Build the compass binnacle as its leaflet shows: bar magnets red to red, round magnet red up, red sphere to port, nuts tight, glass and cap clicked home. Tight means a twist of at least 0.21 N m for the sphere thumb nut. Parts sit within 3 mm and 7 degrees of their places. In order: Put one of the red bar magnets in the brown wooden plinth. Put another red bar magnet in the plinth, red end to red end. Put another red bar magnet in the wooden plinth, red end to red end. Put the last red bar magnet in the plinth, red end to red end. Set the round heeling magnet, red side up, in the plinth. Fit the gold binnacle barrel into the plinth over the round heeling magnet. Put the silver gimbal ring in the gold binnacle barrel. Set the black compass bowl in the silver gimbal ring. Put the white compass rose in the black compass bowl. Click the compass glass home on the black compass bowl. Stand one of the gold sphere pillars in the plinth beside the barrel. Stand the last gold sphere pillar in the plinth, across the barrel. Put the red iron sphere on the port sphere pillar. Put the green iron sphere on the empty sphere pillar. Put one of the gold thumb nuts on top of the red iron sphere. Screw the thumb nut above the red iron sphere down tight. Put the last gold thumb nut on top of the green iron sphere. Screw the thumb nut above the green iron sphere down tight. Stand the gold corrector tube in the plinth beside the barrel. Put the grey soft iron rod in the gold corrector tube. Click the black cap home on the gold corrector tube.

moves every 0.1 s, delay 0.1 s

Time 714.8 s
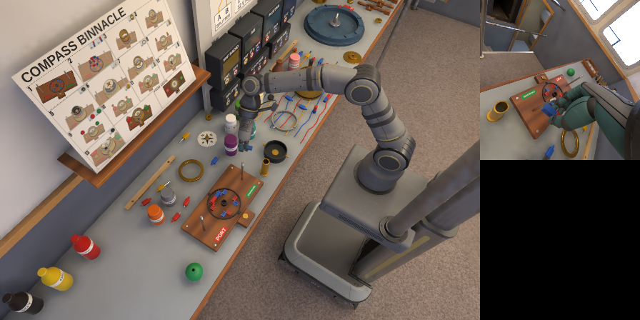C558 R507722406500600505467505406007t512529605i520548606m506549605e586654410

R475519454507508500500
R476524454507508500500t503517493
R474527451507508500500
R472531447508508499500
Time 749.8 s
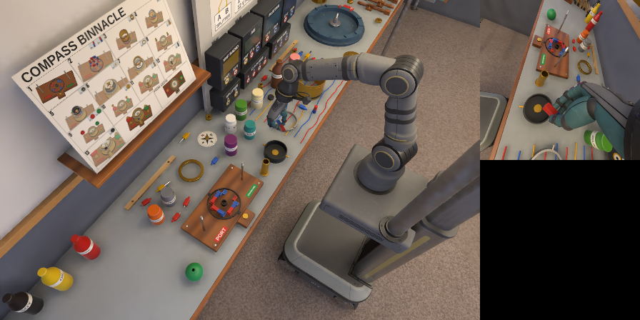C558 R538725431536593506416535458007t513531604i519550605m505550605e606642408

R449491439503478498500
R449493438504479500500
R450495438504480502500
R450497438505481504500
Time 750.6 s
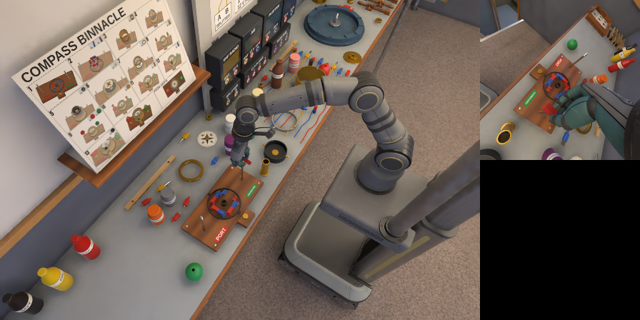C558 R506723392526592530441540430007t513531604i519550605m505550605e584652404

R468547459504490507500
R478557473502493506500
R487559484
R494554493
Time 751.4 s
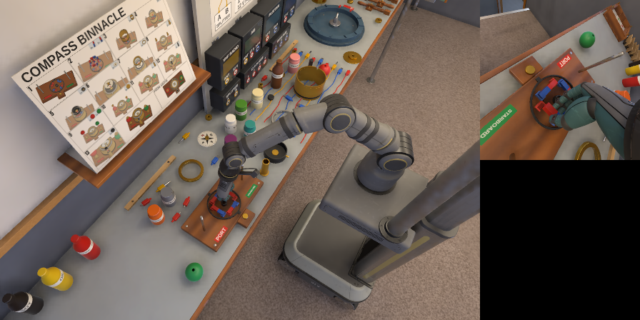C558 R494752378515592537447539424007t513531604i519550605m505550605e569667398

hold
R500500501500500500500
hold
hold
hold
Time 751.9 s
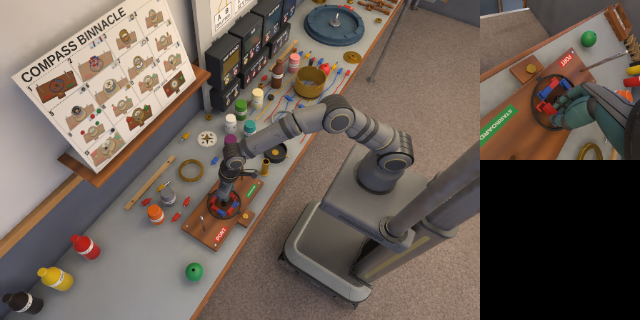C558 R494753378514592537447539424007t513531604i519550605m505550605e569668398

Rt501515495m500491496
hold
R501498501
hold
hold
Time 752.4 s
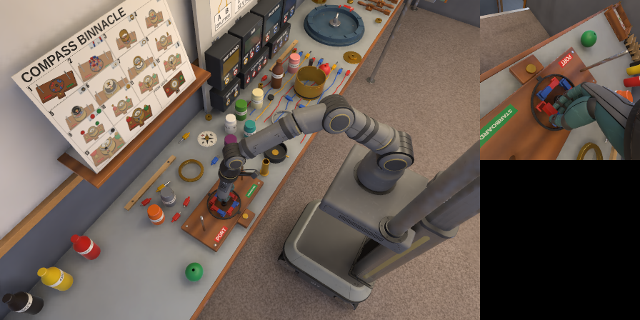C558 R494753378514592537447539424007t513531605i519550605m505550605e569668398

R501499501
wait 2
R501501502500500502500
R502503502499500505500
R503504502499500506500
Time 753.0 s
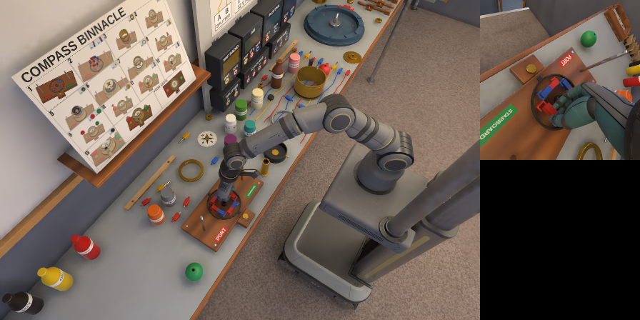C558 R494753378513592537447538424007t513531605i519550605m505550605e569668398

R502504502
R502503501
R503503500499500500500
R503502500498500498500
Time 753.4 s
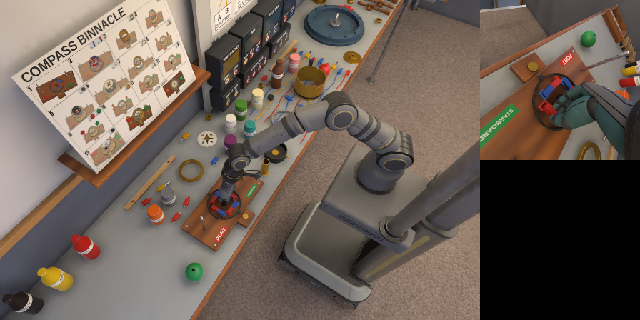C558 R495754378509593536445535424007t513531605i519550605m505550605e570666399

R501501500495500494500
R499501501495500493500
R498501500
R498501499497500498500
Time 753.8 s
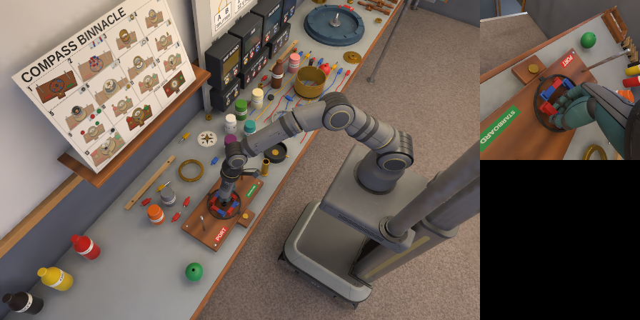C558 R495755378514594532447535423007t513530605i519550605m505549605e569668400

R499501499495500502500
R500501501491500505500
R501501502488500508500t501517494m499495497
R502501503486500509500
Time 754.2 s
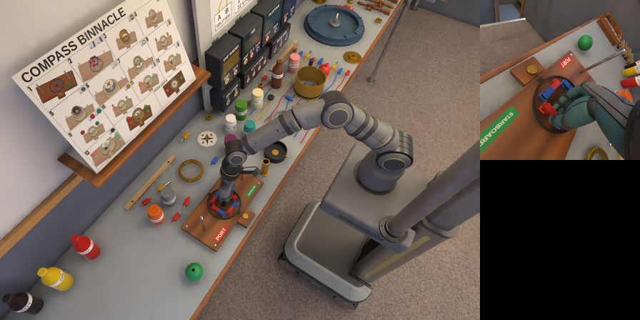C558 R495755378512596526446529421007t513529605i519549605m505548605e569669402

R502501504486500509500
R502501505488500508500
R502502504491500506500
R501502503
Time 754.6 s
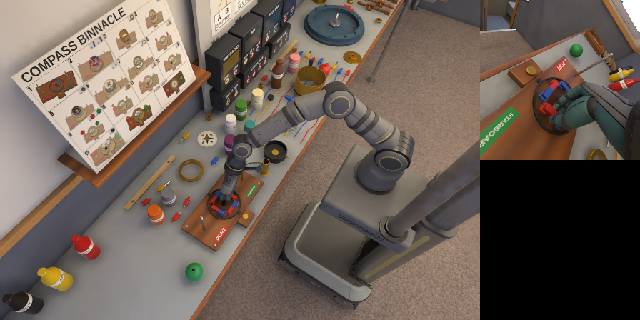C558 R495756378503599512445512417007t512530605i519550605m505550605e572668411

hold
hold
hold
Rt501513495i500495498
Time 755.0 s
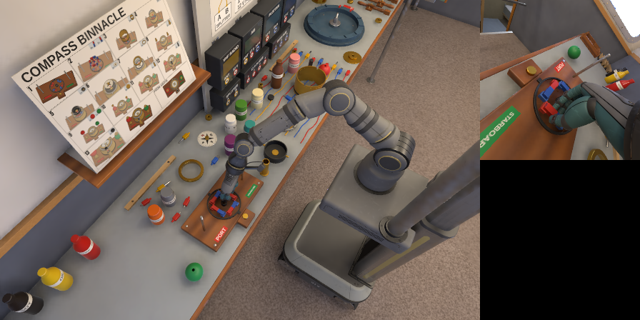C558 R495756379501600509445508417007t512530605i519550605m505550605e573669414

Rt500505498i500498499m500498499
Rt500499500i500501500m500501500
Rt500499500m500501500
R500500501t500498500i500502500m500502500
Rt500498500i500502500m500503500
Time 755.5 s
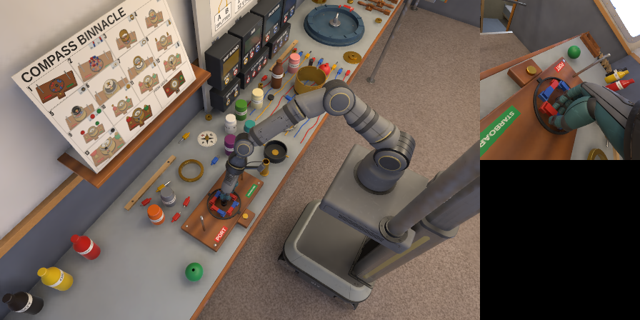C558 R495756379501600509445508417010t512528605i520551605m505551605e573669414

Rt500494500i500505500m500506500
Rm500507501
Rt500497500i500502501m501508501
Rm501508501
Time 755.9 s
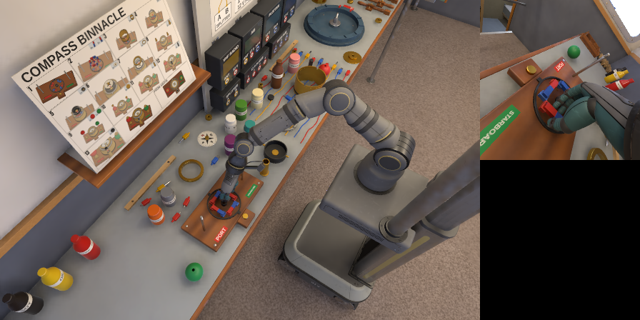C558 R495756379501600509444508417019t512523605i520556605m505554604e573669414

Rm501507501
Rm501506501
R501500499
R501493499m501506502
R501483499
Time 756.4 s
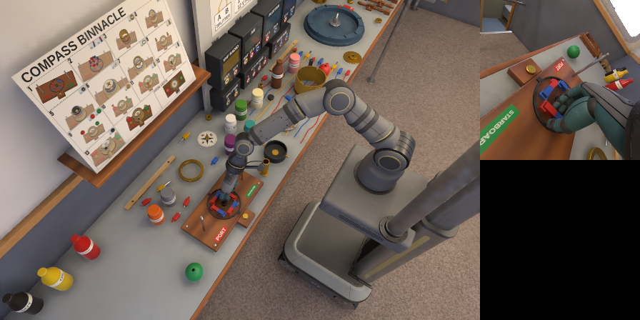C558 R495756379501600509444508417021t512523605i520555606m505557604e573669414

R501472499
R501463501m500498500
R501453502m499494499
R503444504500501500500
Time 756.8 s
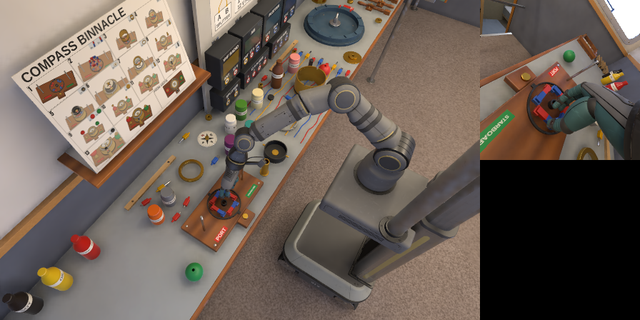C558 R495747379501600509444508417023t512523605i520555606m506561606e575665413

R509437511499503500500
R518436521499506500500m500498500
R530448534499509500500
R541465546499513500500
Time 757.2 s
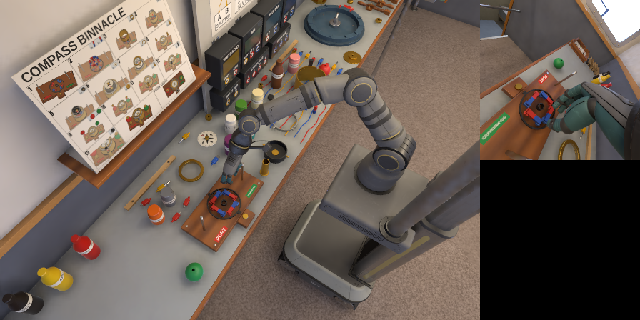C558 R498728383501600508441507419020t512523605i520555606m505556605e583656412

R548486555499515500500
R552502559499516500500
R553512560498517499500
R553516560498517499500
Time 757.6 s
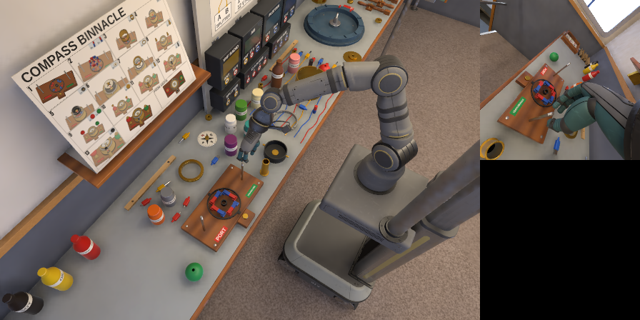C558 R513723400501600507429506430020t512523605i520555606m505556605e600646412

R553517561499517499500
R553517561499517500500
R553517561499517500500
R553517560499517500500
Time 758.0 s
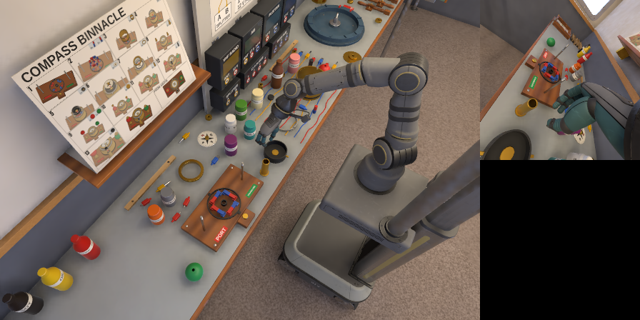C558 R530728419502600505417504445020t512523605i520555606m505556605e611642410

R552517560499517500500
R552517559499517500500
R552516560499517500500
R553516560499517501500
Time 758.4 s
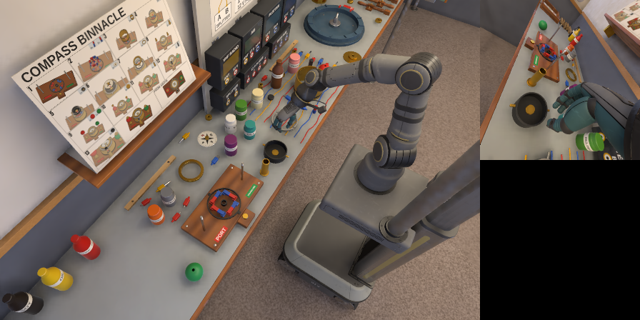C558 R547734439502600503408503462020t512523605i520555606m505556605e617641409

R553516560499517501500
R553517559500517501500
R552516559500517500500
R552516559500517500500
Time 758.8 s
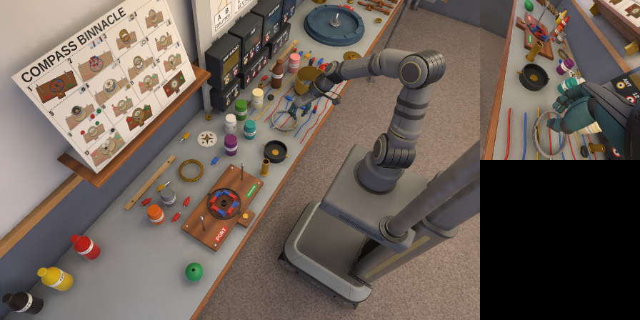C558 R563739458501600501402501480020t512523605i520555606m505556605e621642415

R549516555500516500500
R545515551500514500500
R538512543500512500500
R531510536500510501500
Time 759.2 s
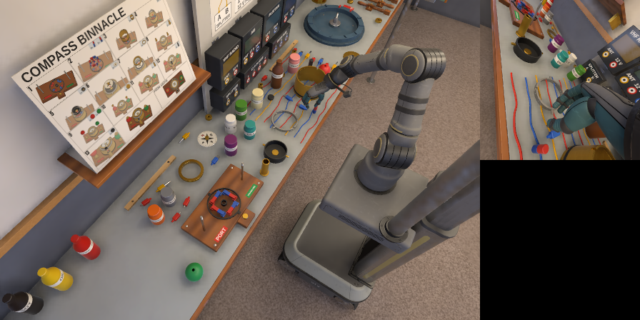C558 R579744476501600500400501497020t512523605i520555606m505556605e626646423

R521506524500507500500
hold
R504501505
hold
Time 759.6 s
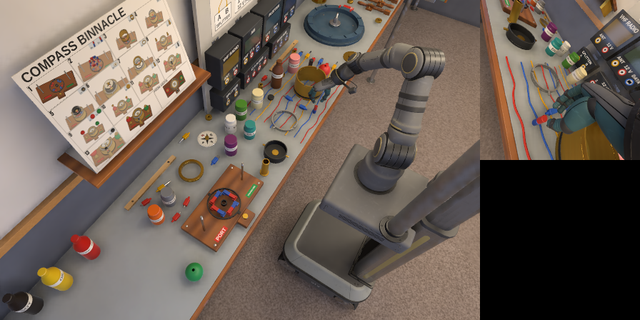C558 R585746483500600500400500504020t512523605i520555606m505556605e629649428

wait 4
R499500499
hold
hold
R499500500
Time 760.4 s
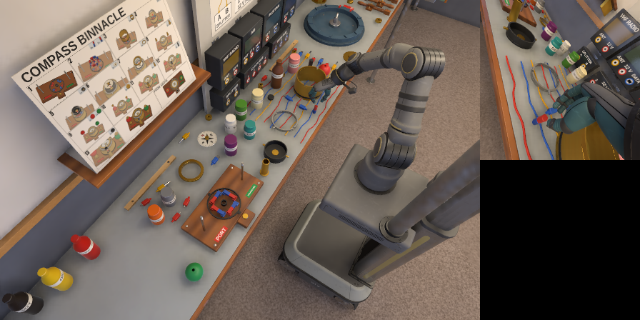C558 R585746483500600500400500505020t512523605i520555606m505556605e629649428

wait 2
R499506500500500501500t501497500i500503500m500503500
R499513499
R499519499
R500522499
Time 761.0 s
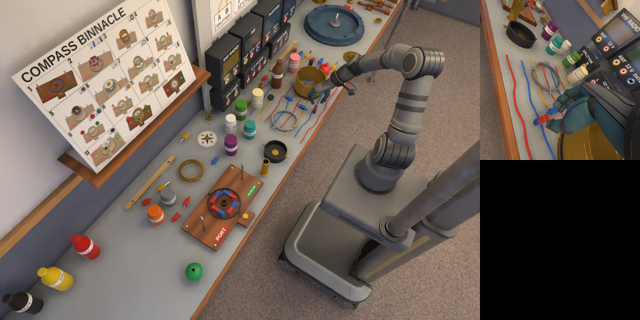C558 R585749483500600500400500504024t513521605i520558606m505558605e630650429

R500521500
R500518500
R499512500
hold
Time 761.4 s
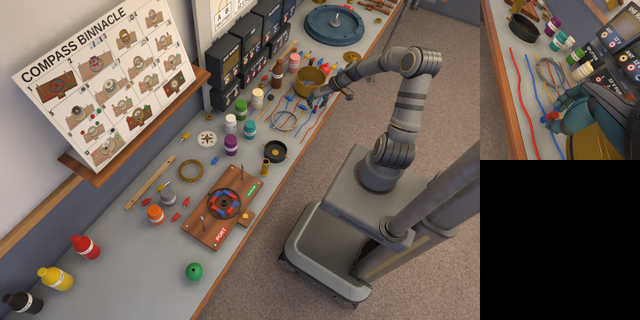C558 R585755483499600500400499504026t513520605i520558606m505559605e631653432

hold
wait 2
Rt500508500i500494500m500495500
hold
Ri500493500m500494500
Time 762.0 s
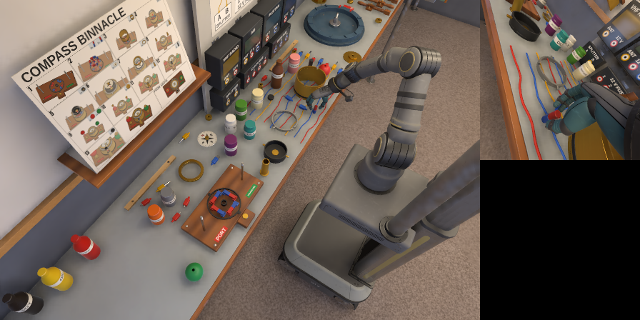C558 R585756483500600500400500505024t513521605i520557606m505558605e631654433

Rt500507499i500493499m500494499
Rt500506500i500493500m500494500
Rt500506500i500494500m500495500
Rt500503499i500498499m500499500
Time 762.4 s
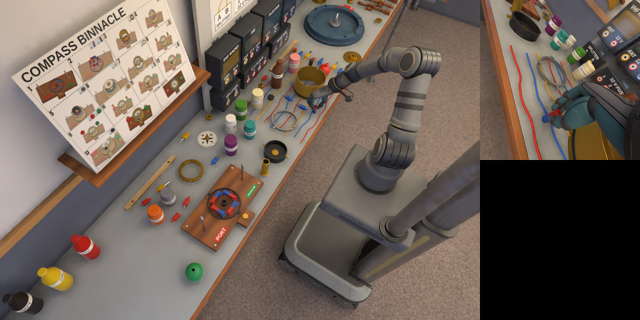C558 R585756483500600500400500505009t513529605i520549606m505551605e631654433

Rt501510496i499496498m500497498
Rt501516493i498494496m499495496
Rt502517493i498493497m499493496
R498494499499499500500t501516494i498491497m499492496
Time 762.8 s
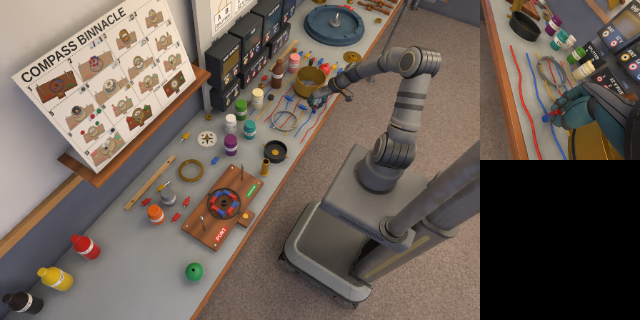C558 R585756483500600500400500505006t513530604i520548605m505550605e631654433

R494484496498498499500
R485476489497495498500
R471474480495490496500
R457476469492485494500
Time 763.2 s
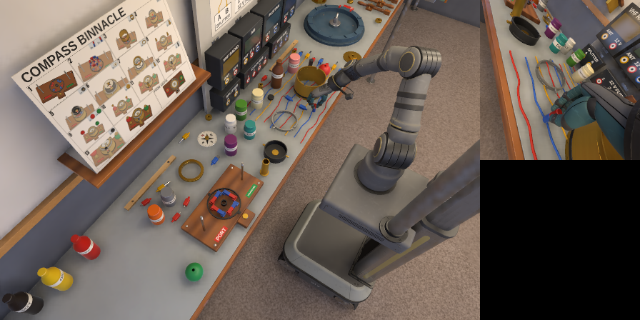C558 R583752482500600499400500503005t513531604i520548605m504550605e629652431

R446478461490481492500
R441479456489479491500
R438480453489479490500
R438479451490482491500
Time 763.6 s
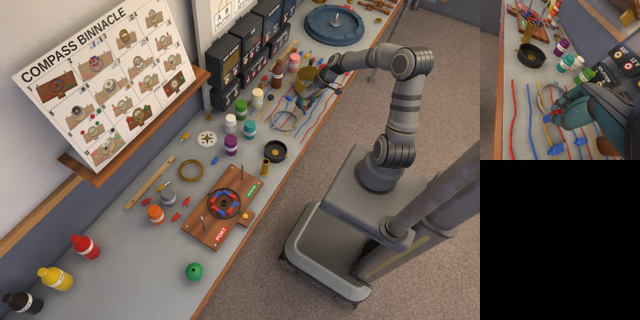C558 R568745470509599490402507483005t513531604i520547605m504550605e621650428

R439478449492487492500
R441476447494493494500
R444474446495499495500
R447472445496504498500
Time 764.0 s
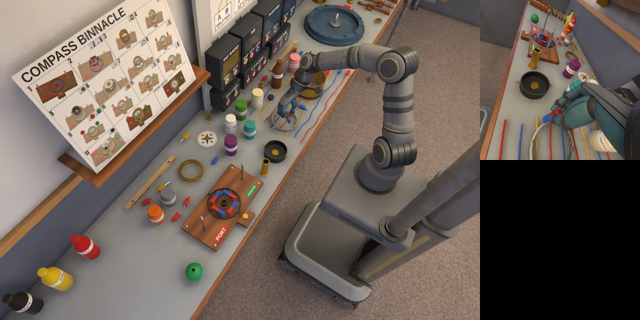C558 R549738454521596483407514466005t513531604i520547605m504550605e611650426

R449469444498510500500
R452468443499514502500
R453468441500517503500
R454471440501517503500
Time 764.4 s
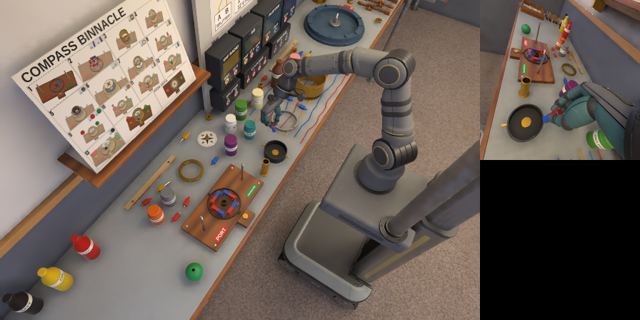C558 R532728435521595479405515473005t513531604i520547605m504550605e607646418

R454473438503516504500
R455477436505514504500
R456480434506512505500
R456483433508509506500
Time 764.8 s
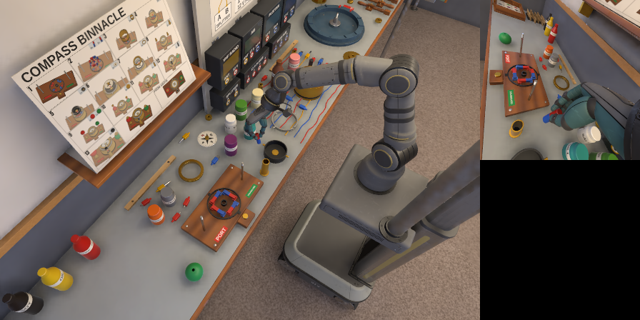C558 R517720415514597479401513491005t513531604i520547605m504550605e605643408

R457486432509507506500
R457493431510505507500
R458503431510504507500
R462519436510503506500
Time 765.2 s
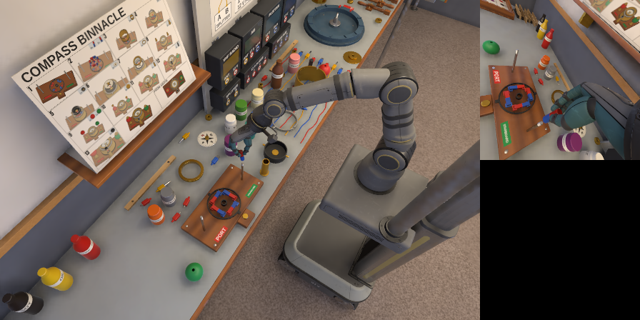C558 R503715394507599487400508501005t513531604i520547605m504550605e600643401

R467537444509502505500
R476552458507502504500
R485561474505501503500
R493560487
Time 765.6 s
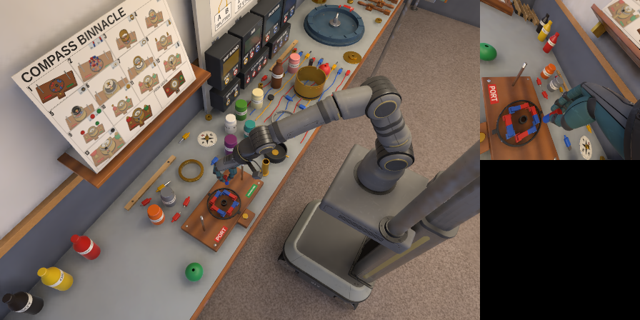C558 R492725375502600497400502505005t513531604i520547605m504550605e588648392

R498553496
R500540500
R500523502
Rt500515495
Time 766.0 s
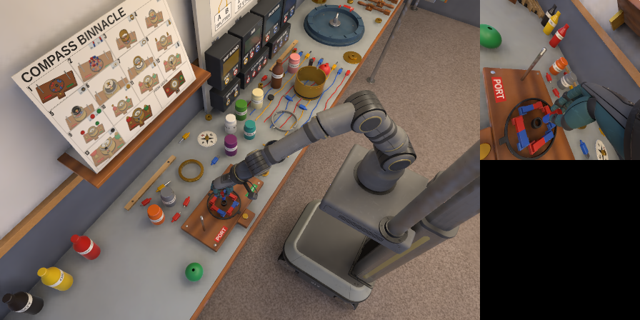C558 R490742371500600500400500505005t513531604i520547605m504550605e581654387

R501503502
hold
hold
hold
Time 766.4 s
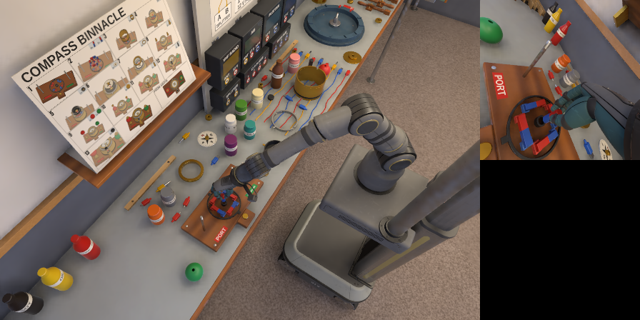C558 R490745371500600500400500505005t512531604i520547605m504550605e580655386

R501501501500500502500
R502503501500500504500
R503505500500500506500
R503504500499500506500
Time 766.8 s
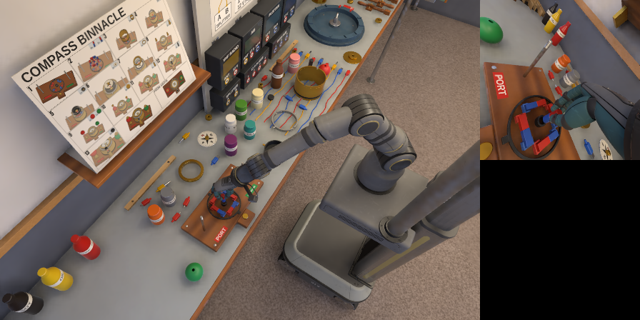C558 R490746371498600500400498505005t512531605i520547605m504550605e580655385

R503504500
R502504501
R501505501
R500505501
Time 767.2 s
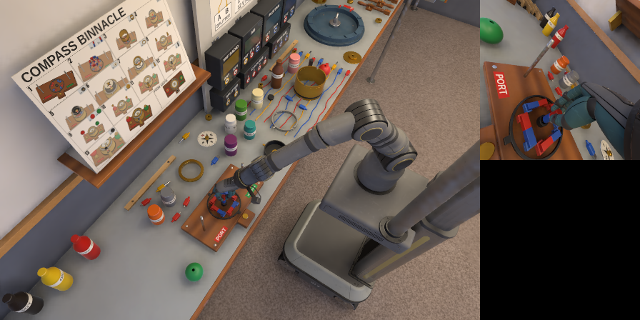C558 R490747371493600499400493505005t512531605i520547605m504550605e581654381

R500505501
R500505501
R501505501
R501505501
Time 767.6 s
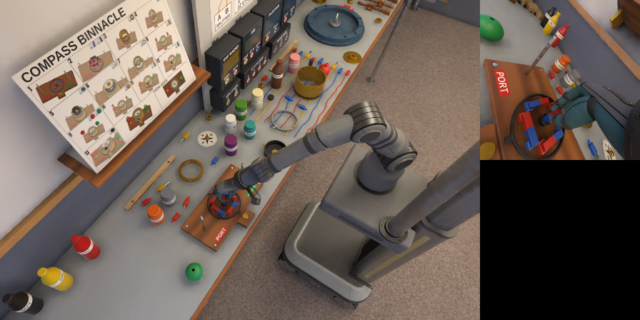C558 R490749371493600499400493505005t512531605i520547605m504550605e581655380

R501505501
R500505501
Rt501515494i498491496m501492497
hold
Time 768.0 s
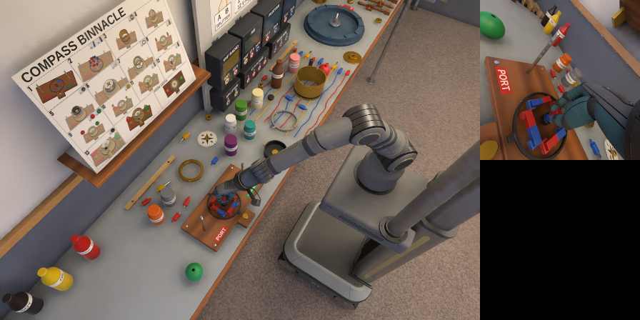C558 R490751371493600499400493505005t512531605i520547605m504550605e580656379

hold
hold
hold
R501500501
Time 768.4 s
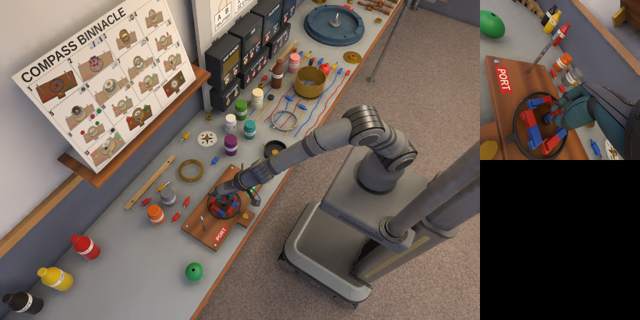C558 R490751371493600499400493505005t512531604i520546605m506550605e580656378

R502500502
hold
hold
R501500501t503516494i498492497
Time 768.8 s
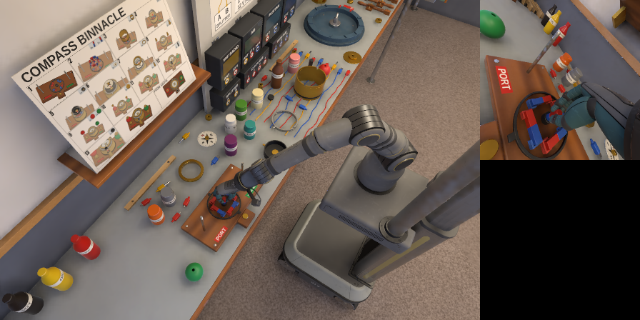C558 R491751371493600499400493505005t512531604i520546605m506550605e580656378

hold
hold
Rt501508497i499496498m500496498
Rt499500500i500499500m500499500
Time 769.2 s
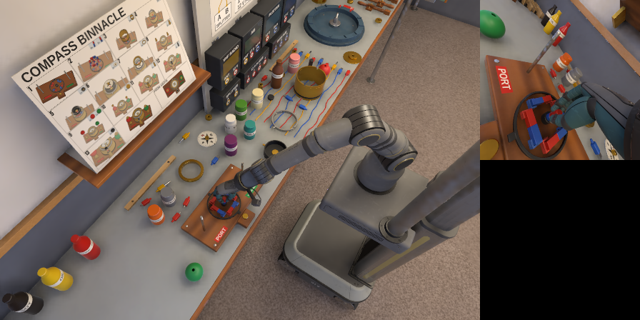C558 R491751371493600499400493505005t512531604i519547605m506550605e580656378

Rt500499500i500501500m500501500
Rt500498500i500501500m500502500
Rt500498500i500502500m500502500
Rt500497500i500503500m500502500
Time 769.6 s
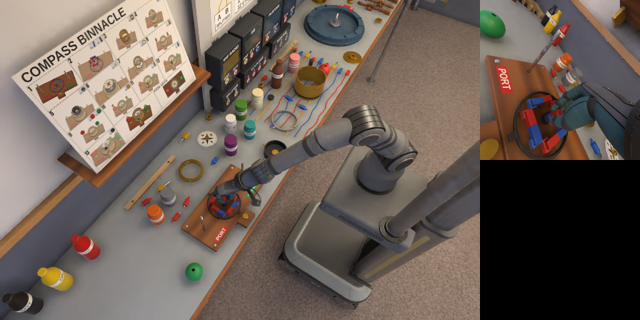C558 R491751371493600499400493505009t512529605i520548605m506552606e580656378

Rt501492500i500509500m500508500
Rt501493500i500510500
Ri500506500m500504500
Rm500499500
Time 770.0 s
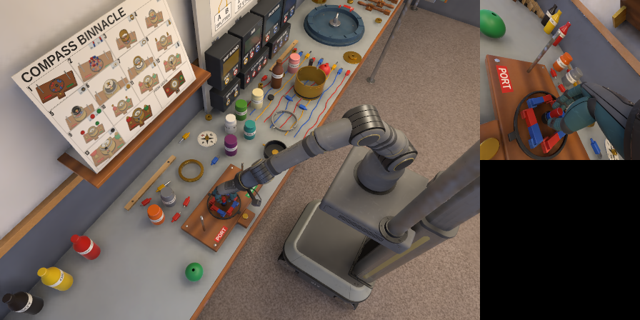C558 R491752371493600499400493505022t512523605i520556605m506559605e580656378

hold
hold
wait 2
R500494501
R500486501
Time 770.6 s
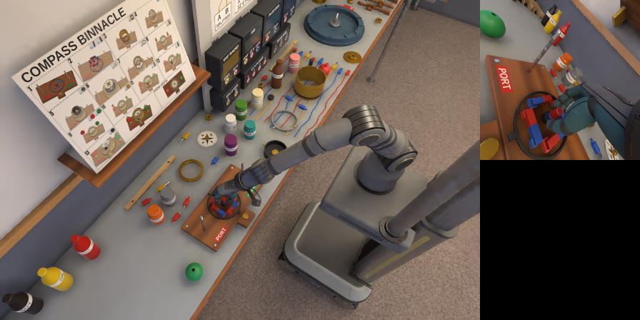C558 R491752371493600499400493505024t512521605i520558605m506558605e580656378

R500476501
R501468502
R503461505500501500500
R506453511500503498500
